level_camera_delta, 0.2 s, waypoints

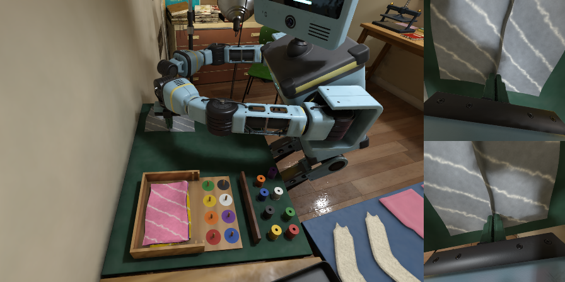R -171 628 868, 1 100 1, -100 1 -6, 2. L -161 628 723, 0 100 0, 100 0 5, 2. Base. Camera 643, 4 70 71, 100 -6 0

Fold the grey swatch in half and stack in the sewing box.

R500479501500500501502 L500480500500500500502 B500500500
